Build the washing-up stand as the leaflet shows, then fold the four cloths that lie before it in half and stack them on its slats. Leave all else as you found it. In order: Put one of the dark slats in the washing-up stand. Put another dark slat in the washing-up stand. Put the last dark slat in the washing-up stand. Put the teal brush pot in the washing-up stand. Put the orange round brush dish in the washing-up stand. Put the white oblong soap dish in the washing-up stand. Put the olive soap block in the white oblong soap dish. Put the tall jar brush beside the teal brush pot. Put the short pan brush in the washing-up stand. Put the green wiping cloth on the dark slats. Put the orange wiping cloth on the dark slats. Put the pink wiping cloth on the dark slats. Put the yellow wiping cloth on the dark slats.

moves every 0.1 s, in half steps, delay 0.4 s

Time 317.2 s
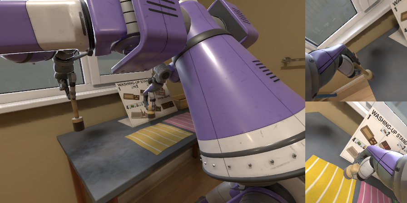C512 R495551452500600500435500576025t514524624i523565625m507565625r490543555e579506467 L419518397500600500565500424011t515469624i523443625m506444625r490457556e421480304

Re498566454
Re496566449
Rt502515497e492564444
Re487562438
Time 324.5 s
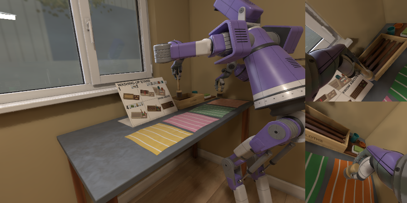C512 R638551559501600500465500594025t515525625i524565625m506565626r490543555e709542518 L549518534500600500534500406011t515469624i524443625m506444625r490457556e518480446

E488500
E465500
E441500
E433500
E447500
hold
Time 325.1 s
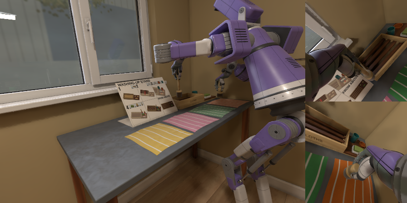C512 R639551559501600500466500594025t515525625i524565625m506565626r490543555e709542518 L549518534500600500534500406011t515469624i524443625m506444625r490457556e518480446

hold
hold
hold
hold
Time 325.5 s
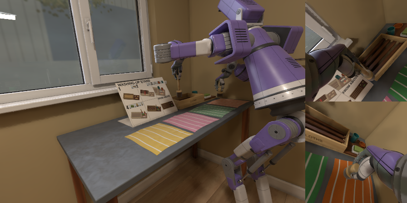C512 R639551559501600500466500594025t515525625i524565625m506565626r490543555e709542518 L549518534500600500534500406011t515469624i524443625m506444625r490457556e518480446

hold
R499500506
R497498512
R495496523500498500500
R491496535
R488496548500496500500
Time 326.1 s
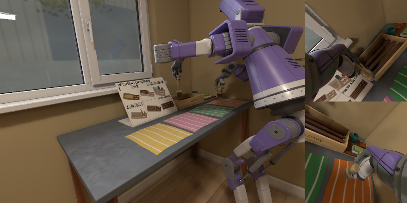C512 R639551559501600500466500594025t515525625i524565625m506565626r490543555e709542518 L549518534500600500534500406011t515469624i524443625m506444625r490457556e518480446

R485494558500496500500
R485494562500496502500
R484494564502496502500
R484494564502496500500
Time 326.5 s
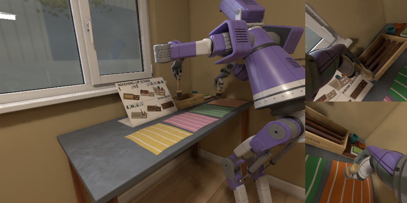C512 R637550564501600500465500594025t515525625i524565625m506565626r490543555e707541521 L549518534500600500534500406011t515469624i524443625m506444625r490457556e518480446

R484492564502494500500
R485494562
R487494563500496500500
R487494563500496500500
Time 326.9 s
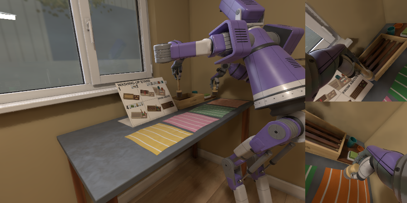C512 R634549577500600500462500592025t515525625i524565625m506565626r490543555e703538527 L549518534500600500534500406011t515469624i524443625m506444625r490457556e518480446

R485492562502496500500
R482494564502496502500
R483496562502496502500
R483498562
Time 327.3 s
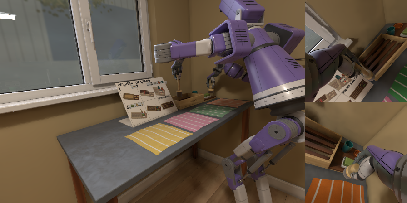C512 R631548591501600500458501591025t515525625i524565625m506565626r490543555e698533534 L549518534500600500534500406011t515469624i524443625m506444625r490457556e518480446

R481500561
R481500561
R479502561
R478502563
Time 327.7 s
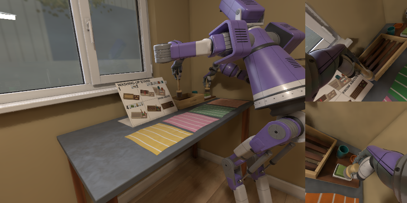C512 R628547605500600500455500590025t515525625i524565625m506565626r490543555e692528540 L549518534500600500534500406011t515469624i524443625m506444625r490457556e518480446

R477504559
R481512551
R485524540
R493532523
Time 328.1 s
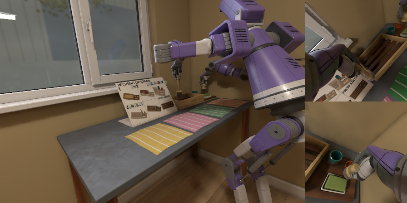C512 R623547619500600500455500589025t515525625i524565625m506565626r490543555e684521546 L549518534500600500534500406011t515469624i524443625m506444625r490457556e518480447

R496534509
R500528502
R500518498
R500508498
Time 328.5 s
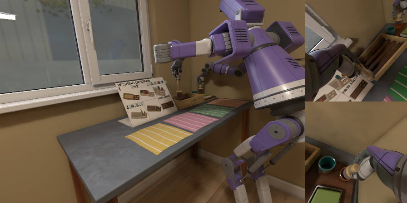C512 R619550630500600500455500589025t515525625i524565625m506565626r490543555e675514550 L549518534500600500534500406011t515469624i524443625m506444625r490457556e518480447

hold
Rt500515496i498494498
hold
hold
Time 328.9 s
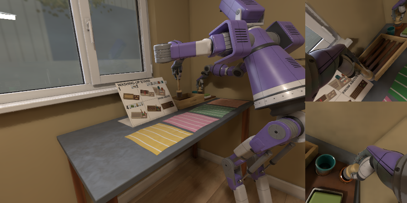C512 R619555631500600500455500589025t515525625i524565625m506565626r490543555e674514549 L549518534500600500534500406011t515469624i524443625m506444625r490457556e518480446

R500500500
R500502500
R500506500
R500508500
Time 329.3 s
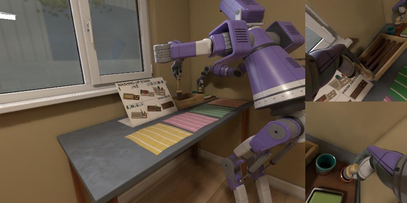C512 R619556631500600500455500589025t515525624i523565625m506565626r490543555e674515549 L549518534500600500534500406011t515469624i524443625m506444625r490457556e518480446

R500510500
R498512500
R498514500
R500514500
R500514500500498498500
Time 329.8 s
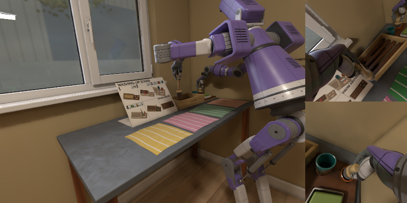C512 R619557631500600500455500589025t515525624i523565625m506565626r490543555e674515549 L549518534500600500534500406011t515469624i524443625m506444625r490457556e518480446

R500512500
R500510502500500500500
R500508500
R500506500
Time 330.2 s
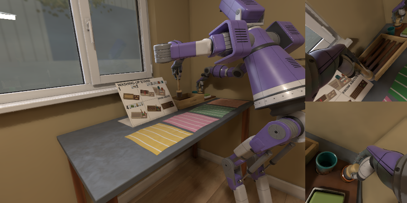C512 R619560631500600500455500589025t515525624i523565625m506565626r490543555e673515548 L549518534500600500534500406011t515469624i524443625m506444625r490457556e518480446

hold
R502506500
hold
hold
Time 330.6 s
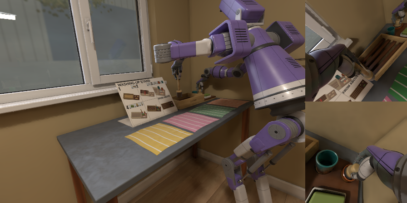C512 R619562631500600500455500589025t515525624i523565625m506565626r490543555e672515548 L549518534500600500534500406011t515469624i524443625m506444625r490457556e518480446

Rt500511497i500496499m500493497
Rt500504499i500499500m500498499
Rt500499500i500501500m500501500
Rt500499500i500502500m500501500
R500500500t500498500i500502500m500502500
Rt500497500i500503500m500503500
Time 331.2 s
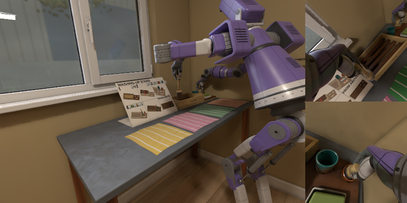C512 R619563631500600500455500589024t515525624i524564625m506564625r490543555e672515548 L549518534500600500534500406011t515469624i524443625m506444625r490457556e518480446

Rt500495500i500506500m500507500r500499502
Rt500490500i500512500m500513500r500499505
Ri500511501r500499505
Rm500507500r500499505
Rt501499500i500503500r500499505
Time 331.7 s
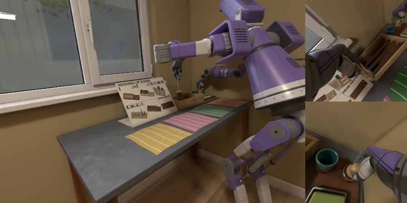C512 R619563631500600500455500589029t514522624i524567625m506567625r490543555e672516548 L549518534500600500534500406011t515469624i524443625m506444625r490457556e518480446

Rr500499504
Rr500499503
hold
hold
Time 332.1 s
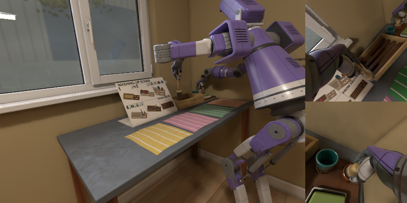C512 R619563631500600500455500589051t514513624i524579626m506580625r490542561e672516548 L549518534500600500534500406011t515469624i524443625m506444625r490457556e518480446

hold
R500498500
hold
hold
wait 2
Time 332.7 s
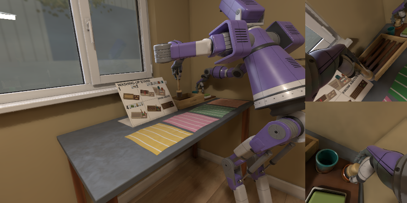C512 R619563631500600500455500589052t515513624i524580625m506580625r490540566e672516548 L549518534500600500534500406011t515469624i524443625m506444625r490457556e518480446

hold
R500494500
R500484500
R500470498
R503460497
R504454489498500500500
R507454477e526504503
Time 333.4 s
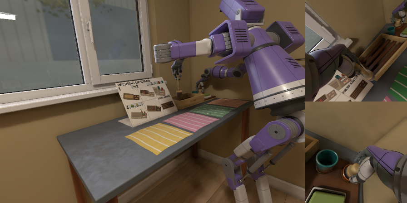C512 R619562631500600500455500589052t515513624i524580625m506580625r490540566e672515548 L549518534500600500534500406011t515469624i524443625m506444625r490457556e518480446

R515470460500502500500e541522492
R520488443500504500500
R523496431
R525500430498502500500
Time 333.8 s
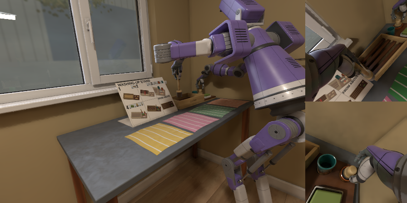C512 R619553629500600500455500589052t515514624i524580625m506580625r490540566e674515549 L549518534500600500534500406011t515469624i524443625m506444625r490457556e518480446

R526502428498504500500
R523502429
R523502429498502500500
R523502429498504500500
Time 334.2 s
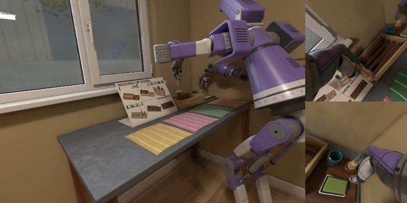C512 R624550617500600501457499590052t515514624i524580625m506580625r490540566e684522545 L549518534500600500534500406011t515469624i524443625m506444625r490457556e518480446

R520504427
R516506426498504500500
R514508427498504500500
R514510425498504500500
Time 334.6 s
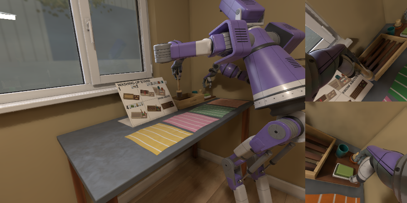C512 R629549602500600501459499591052t515514624i524580625m506580625r490540566e693530538 L549518534500600500534500406011t515469624i524443625m506444625r490457556e518480446

R514510427498504500500
R513508429498504500500e524516472
R514508427
R513508429498504500500
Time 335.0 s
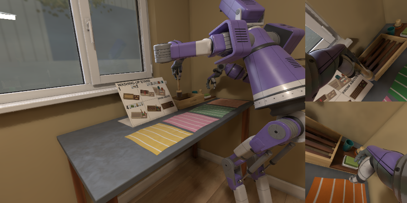C512 R632551586500600501462499592052t515514624i524580625m506580625r490540566e700536531 L549518534500600500534500406011t515469624i524443625m506444625r490457556e518480446

R511508439
R508506455
R505504468498502498500
R504502480
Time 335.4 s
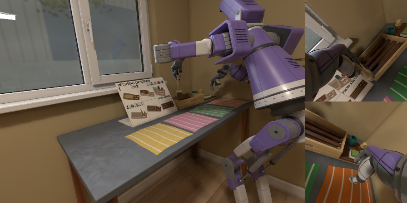C512 R635552570500600500464500593052t515514624i524580625m506580625r490540566e705540524 L549518534500600500534500406011t515469624i524443625m506444625r490457556e518480446

R500500492500500500500
hold
hold
hold
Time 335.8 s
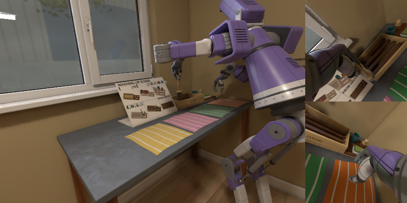C512 R637553561500600500466500594052t515514624i524580625m506580625r490540566e708542518 L549518534500600500534500406011t515469624i524443625m506444625r490457556e518480446

L503500505
L506500511
L511500523500502500500
L517500534500504500500
L525498546500504500500
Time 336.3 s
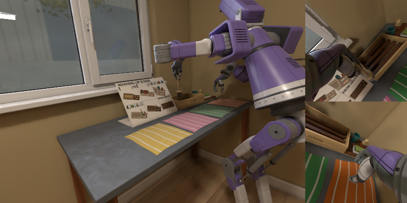C512 R637553560500600500466500594052t515514624i524580625m506580625r490540566e708542518 L549518534500600500534500406011t515469624i524443625m506444625r490457556e518480446

L529498555500504500500
L532500560500506500500
L532500560
L530500560502504500500
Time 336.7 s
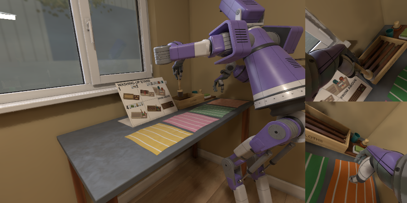C512 R637553560500600500466500594052t515514624i524580625m506580625r490540566e708542518 L552518540500600500533500405011t515469624i524443625m506444625r490457556e518481453

L530500560502506500500
L532500560500506500500e522496562
L532498560500504500500e524494560
L532498562502504500500
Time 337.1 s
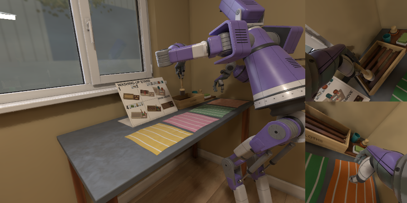C512 R637553560500600500466500594052t515514624i524580625m506580625r490540566e708542518 L559518553500600500530500404011t516469624i524443625m506444625r490457556e521484468

L530498560502506500500
L532498560502506500500
L532500560500506500500
L532500560
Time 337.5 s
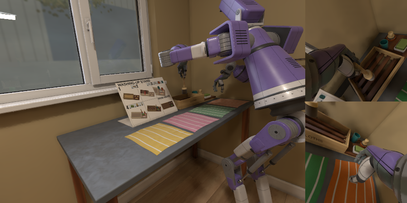C512 R637553560500600500466500594052t515514624i524580625m506580625r490540566e707542518 L566518566501600500526500403011t516469624i524443625m506444625r490457556e526484482

L531500558502504500500
L532498560502506500500
L532498560502506500500
L535500557502504500500
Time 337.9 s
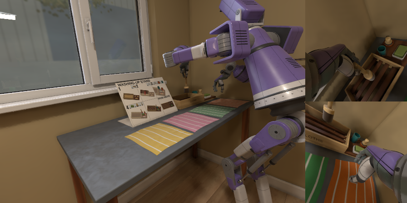C512 R637553560500600500466500594052t515514624i524580625m506580625r490540566e707542518 L573518579500600499522499402011t516469624i524443625m506444625r490457556e533485494

L537502555502504500500
L542502554502504500500
L544502552500504500500e553488538
L546502551500504500500
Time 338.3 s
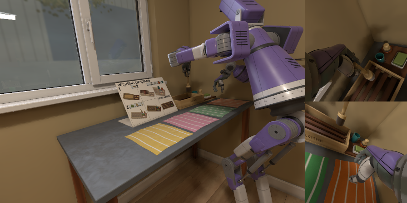C512 R637553560500600500466500594052t515514624i524580625m506580625r490540566e707542518 L580518592500600500518500402011t516469624i524443625m506444625r490457556e542484505

L546502551502504500500
L545506546
L542506544502502500500
L535506536502502500500
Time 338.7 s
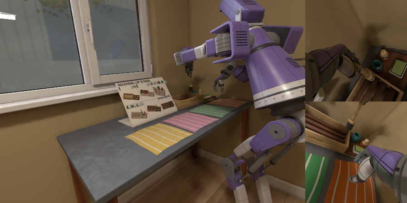C512 R637553560500600500466500594052t515514624i524580625m506580625r490540566e708542518 L589518604500600499515499401011t516469624i524443625m506444625r490457556e554483514

L525508528502502500500
L513510515
L503512505
L500508500
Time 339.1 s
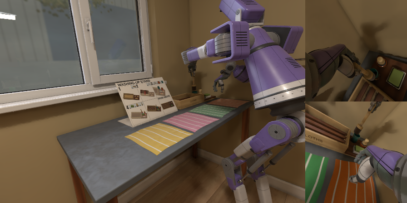C512 R637553560500600500466500594052t515514624i524580625m506580625r490540566e708542518 L598520614500600499513499401011t516469624i524443625m506444625r490457556e568482521

hold
hold
L500502500
L500504500
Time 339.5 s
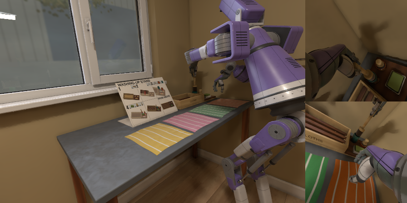C512 R637553560500600500466500594052t515514624i524580625m506580625r490540566e708542518 L601522617500600500512500401011t516469624i524443625m506444625r490457556e574482523

L500508500
L500510500
L500516500
L500520500
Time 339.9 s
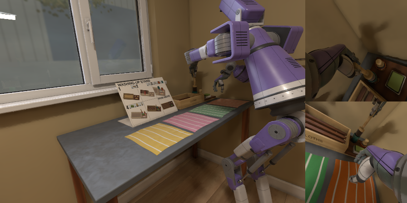C512 R637553560500600500466500594052t515514624i524580625m506580625r490540566e708542518 L601522617500600500512500401011t516469624i524443625m506444625r490457556e574482523

L500522500
L500520500
L500518500
L500520498
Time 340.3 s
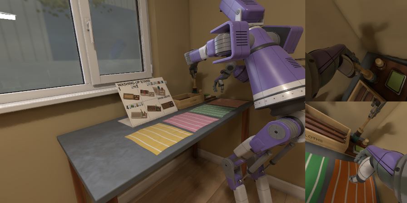C512 R637553560500600500466500594052t515514624i524580625m506580625r490540566e708542518 L601525617500600500512500401011t516469624i524443625m506444625r490457556e574483523

L500520500
L500520500
L500520500500502500500
L500520500
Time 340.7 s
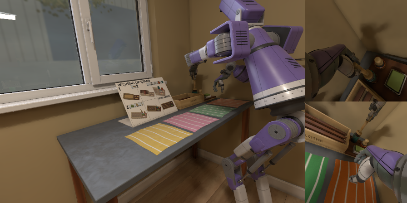C512 R637553560500600500466500594052t515514624i524580625m506580625r490540566e708542518 L601530617500600500512500401011t516469624i524443625m506444625r490457556e574486523

L498520500
L500520500
L500518500e500502500
L500514500
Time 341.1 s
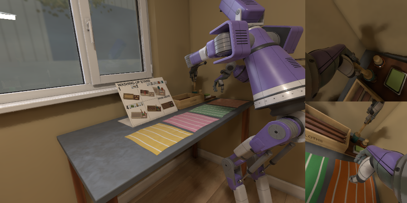C512 R637553560500600500466500594052t515514624i524580625m506580625r490540566e708542518 L601534617500600500511500401011t516469624i524443625m506444625r490457556e574488523

L498508500
hold
L500502500
hold
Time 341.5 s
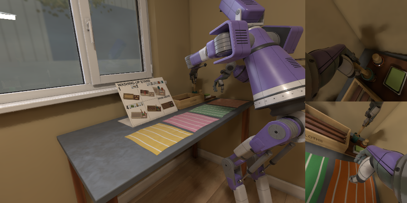C512 R637553560500600500466500594052t515514624i524580625m506580625r490540566e708542518 L601538616500600500511500401011t516469624i524443625m506444625r490457556e574490522

hold
hold
L500502500t501494498i499505498m500502499
Lt500499500i500501500m500501500
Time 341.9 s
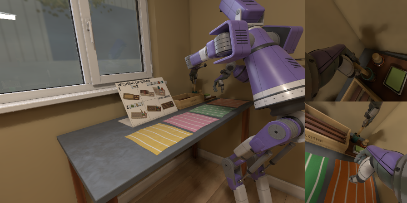C512 R637553560500600500466500594052t515514624i524580625m506580625r490540566e708542518 L601539616500600500511500401011t516469624i524443625m506444625r490457556e574490522

L500502500t500501500i500499500m500499500
Lt500501500i500498500m500498500
Lt500502500i500498500m500497500
Lt500502500i500497500m500497500
Lt500507500i500490500m500489500r500502504
Lt500512500i500485500m500484500r500501505
Lt500510500r500501505
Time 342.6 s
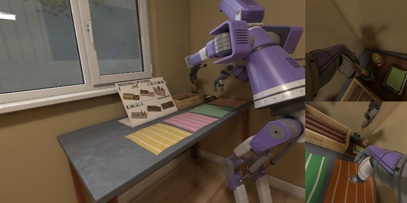C512 R637553560500600500466500594052t515514624i524580625m506580625r490540566e708542518 L601539617500600500511500401015t515472624i524441625m506442625r490457556e574490522

Lt500504500r500501505
Lr500501505
Lt500499500r500501504
Lt500499500
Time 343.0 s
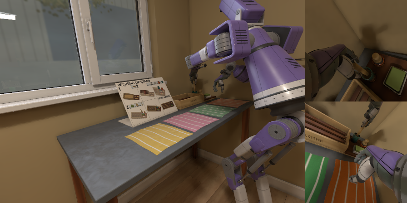C512 R637553560500600500466500594052t515514624i524580625m506580625r490540566e708542518 L601540617500600500511500401037t515481624i524429625m506429625r490458560e574490522

hold
Rt500501500i500499500m500499500 Li500499500
Rt500502500 L500496500t500502500i500498500m500498500
Rt500507499i500497500m500496499r500500499 L500490500
R500500498t500502500i500499500m500499500r500500501 L500476500
